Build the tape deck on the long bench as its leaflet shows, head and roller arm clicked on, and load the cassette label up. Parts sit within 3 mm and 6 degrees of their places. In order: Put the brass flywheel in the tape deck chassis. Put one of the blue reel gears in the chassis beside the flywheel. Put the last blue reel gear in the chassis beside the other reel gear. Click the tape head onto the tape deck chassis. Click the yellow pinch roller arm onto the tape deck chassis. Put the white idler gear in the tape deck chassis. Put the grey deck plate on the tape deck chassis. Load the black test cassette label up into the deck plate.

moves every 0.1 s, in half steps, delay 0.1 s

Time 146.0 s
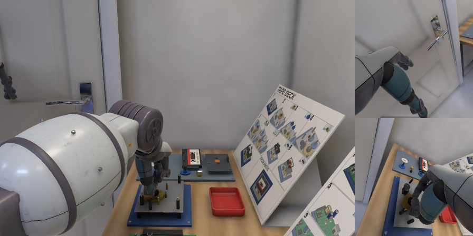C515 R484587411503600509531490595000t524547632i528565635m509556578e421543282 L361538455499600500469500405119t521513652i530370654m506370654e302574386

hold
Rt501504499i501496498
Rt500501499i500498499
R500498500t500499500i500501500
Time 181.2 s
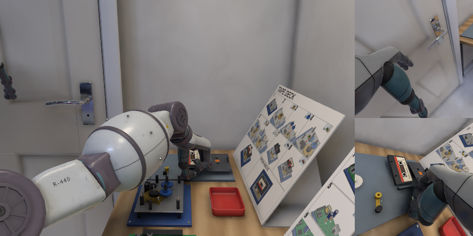C515 R511597452505600506572492569000t524542633i528568635m509554590e438554327 L361538455499600500469500405119t521513652i530370654m506370654e302574386

Ri501493497m500500496
R500498500m500500496
R498486499t501507498m500500496
R499470497
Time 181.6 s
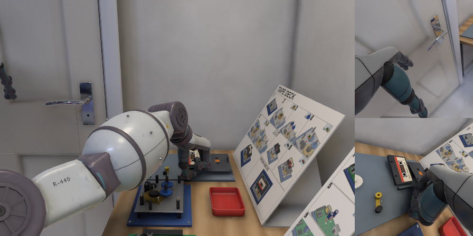C515 R511597452505600506572492569000t524543633i527568636m509554585e438554327 L361538455499600500469500405119t521513652i530370654m506370654e302574386

R494456494500496500500m500500496
R487448488500492500500
R475444473500488500500
R462448461499484502500m500501498
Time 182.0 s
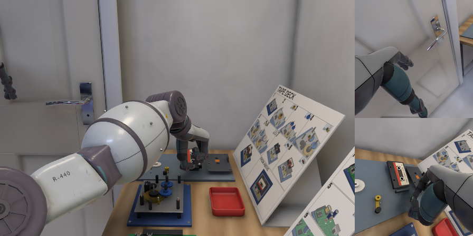C515 R510589450506600506570492571000t524543633i527568636m509554581e440551324 L361538455499600500469500405119t521513652i530370654m506370654e302574386

R460466460499476502500
R463484463499468502500
R460494460499464502500m500501499
R454496452501464503500
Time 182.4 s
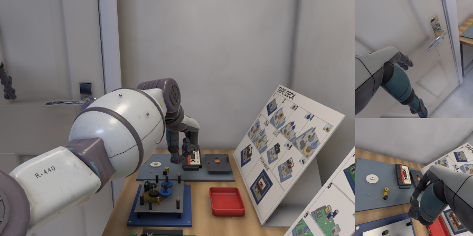C515 R501581442505600506556492582000t524543633i527568636m509555579e442545311 L361538455500600500469500405119t521513652i530370654m506370654e302574386

R448498446501464503500
R446496445499464502500
R447496448499466502500
R454498452499466502500
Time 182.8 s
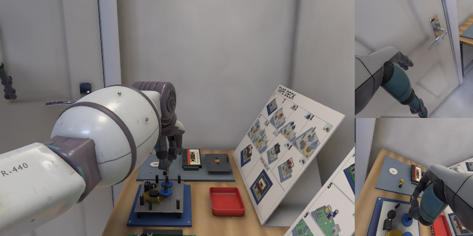C515 R490580431503600507533492594000t524543633i527568636m509555578e442536296 L361538455500600500469500405119t521513652i530370654m506370654e302574386

R465500464499470502500
R478502476501476503500
R481506480499484504500
R479508479499492502500
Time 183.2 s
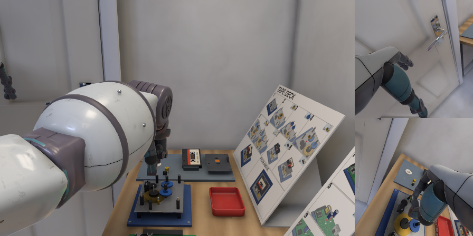C515 R482580423501600508511492599000t524543633i527568636m509555578e442529286 L361538455500600500469500405119t521513652i530370654m506370654e302574386

R484516485
R492522493
R499518497499500502500
R500510500
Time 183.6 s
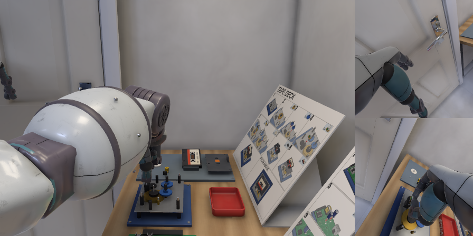C515 R479583420500600508508492599000t524543633i527568636m509555578e439529284 L361538455500600500469500405119t521513652i530370654m506370654e302574386

hold
hold
hold
R501502498501504498500
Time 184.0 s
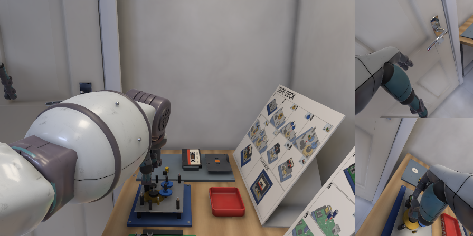C515 R479584420500600508508492599000t524543633i527568636m509555578e439529284 L361538455499600500469500405119t521513652i530370654m506370654e302574386

R501504498501508498500
R501504498500508500500
R500502500500506500500
R501504503
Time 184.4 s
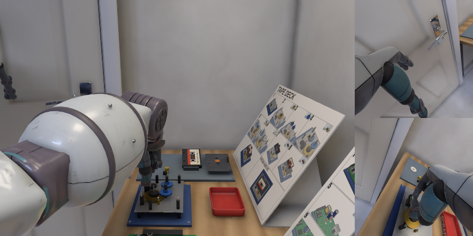C515 R479585420501600508513492599000t524543633i527568636m509555578e437531283 L361538455499600500469500405119t521513652i530370654m506370654e302574386

R501508503
R502508501
R500508500
hold
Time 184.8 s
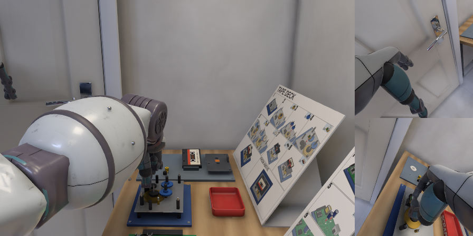C515 R479586420501600508513492599000t524543633i527568636m509555578e437532284 L361538455499600500469500405119t521513652i530370654m506370654e302574386

hold
R500506500
R500508500
R500512500
R500518500
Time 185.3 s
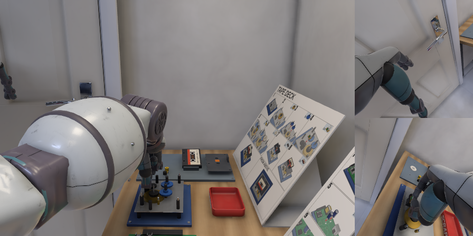C515 R479586420501600508513492599000t524543633i527568636m509555578e437532284 L361538455500600500469500405119t521513652i530370654m506370654e302574386

R501522498
R501524498498500499500
R499526497
hold
